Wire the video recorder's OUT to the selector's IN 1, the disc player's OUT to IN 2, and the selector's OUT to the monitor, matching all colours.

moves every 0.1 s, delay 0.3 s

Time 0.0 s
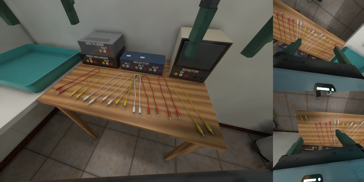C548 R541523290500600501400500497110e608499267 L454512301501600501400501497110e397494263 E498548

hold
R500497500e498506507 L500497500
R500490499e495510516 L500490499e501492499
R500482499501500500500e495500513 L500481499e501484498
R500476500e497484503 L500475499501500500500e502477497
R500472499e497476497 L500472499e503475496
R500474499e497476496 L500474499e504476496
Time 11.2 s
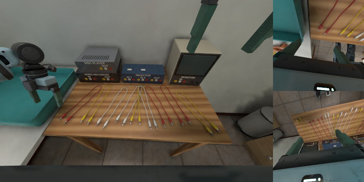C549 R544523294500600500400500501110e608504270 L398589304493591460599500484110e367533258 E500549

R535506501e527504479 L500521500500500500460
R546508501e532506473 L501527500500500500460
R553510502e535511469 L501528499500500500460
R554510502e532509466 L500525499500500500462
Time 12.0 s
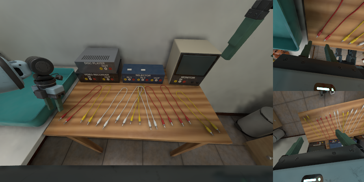C549 R572528295500600500400500501110e628510252 L398605304493591460599500484030e367538260 E500549

R509501501e503500494
hold
R500500500
R500500500
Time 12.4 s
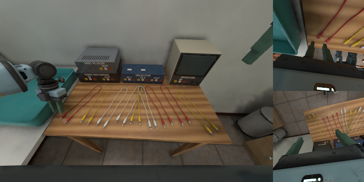C549 R583531295500600500400500501110e631512246 L398607304493591460599500484028e367539260 E500549

L500501500500501500500
L500504500500502500500
L501509500500504500500
L501514500500504500500
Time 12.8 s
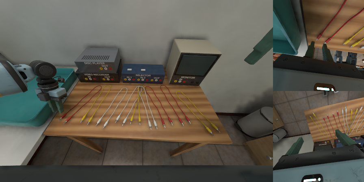C549 R584530295500600500400500501110e631512246 L398607304493591460599500483028e367538260 E500549

L500517499500503500500e502503503
L500517499500502500500e502502503
L500515500
L500512500
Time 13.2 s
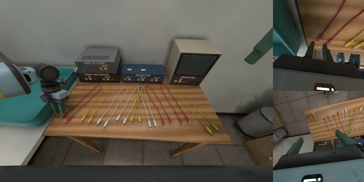C549 R584530295500600500400500501110e631512246 L398613304491591460598500479028e368540261 E500549

L500508500
hold
hold
hold
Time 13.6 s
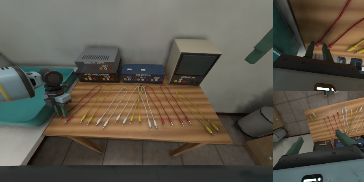C549 R583530295500600500400500501110e631511246 L398617304491591460597500478028e369541262 E500549

L500503501
L500505502
L500504501
hold
hold
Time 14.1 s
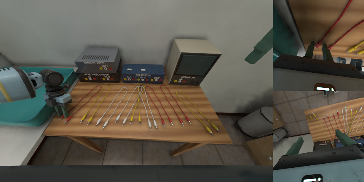C549 R583530295500600500400500501110e631511246 L399618304491591460597500478028e369542263 E500549

L499502501500500500472
hold
L500502500
hold
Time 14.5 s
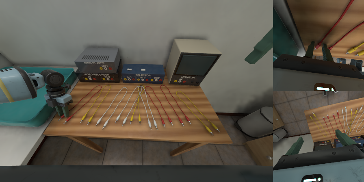C549 R583530295500600500400500501110e631511246 L398619305491591460597500478024e369542263 E500549

L500500500
L501492500500498500500
L503480502500494500500
L510469508500482500500
L516465513500468500500e502488502
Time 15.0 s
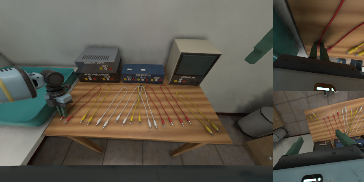C549 R584530295500600500400500501110e631511246 L398619305491591460597500478011e369542263 E500549

L520470516500459500500e502490502
L522477517500455500500e501492501
L522484518500454500500
L522488519500454500500
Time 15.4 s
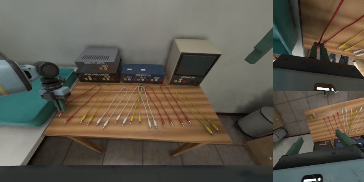C549 R584530295500600501400500501110e631511246 L402607308502591459600500504011e369538262 E500549

L521491519500453500500
L521493520500453500500e494496491
L520495520500453500500e495493493
L520496520500453500500
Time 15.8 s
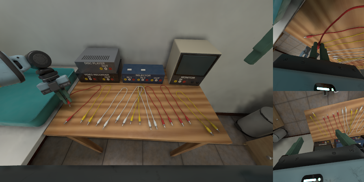C549 R584531295500600500400500501110e632512246 L413599316529591471570500572011e368537261 E500549

L519497520500453500500
L517498520501454500500
Re500499500 L516499519501457500500e501489499
L514501517500460500500e505484504
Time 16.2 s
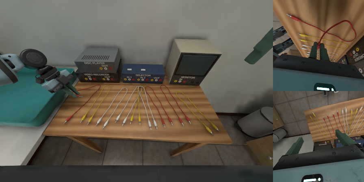C549 R584530295500600500400500501110e631511246 L422597325540591497507501600011e366535258 E500549

L513501517500462500500
L512503516500463500500
L512503516500463499500
L511505516500463499500
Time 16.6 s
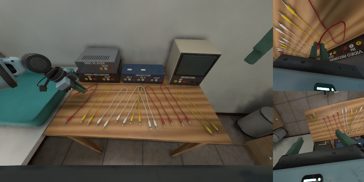C549 R583531295500600500400500501110e632512246 L428597333534592521448500585011e368530259 E500549

L511506517500464500500e516504521
L510508520499465500500e519513525
L509512523500467500500e522513527
L507513522500474500500e523506524
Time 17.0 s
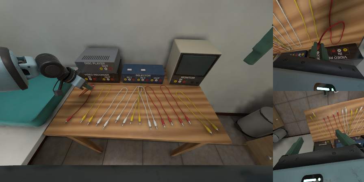C549 R584531295500600500400500501110e632512246 L433599339521591535414500552011e372528264 E500549

L504512519500485500500
L501510512500493500500
hold
L500500501
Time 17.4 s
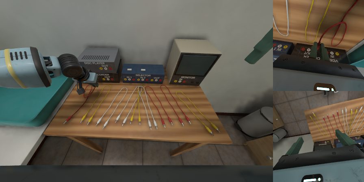C549 R583530295500600501400500501110e631511246 L437603348503592540400500508011e381531274 E500549

hold
hold
hold
L506501501
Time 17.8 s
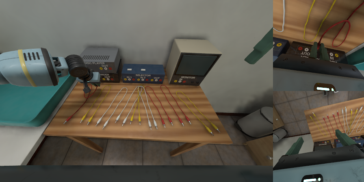C549 R583530295500600500400500501110e631511246 L437605351500591540400500502011e384533277 E500549

L513502501
L521503503
L526505505
L530507507
L529508510
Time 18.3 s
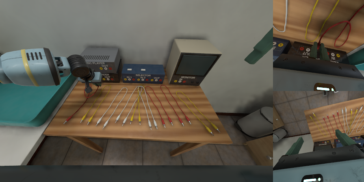C549 R584530295500600500400500501110e632511246 L440605352501592540400500502011e386533278 E500549

L523509514e524504514
L515509515
L507505514
L502503511
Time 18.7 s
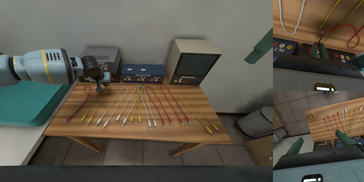C549 R583530295500600500400500501110e631511246 L451608355500592540400500502011e395535285 E500549

L500501506
hold
L500499500
hold
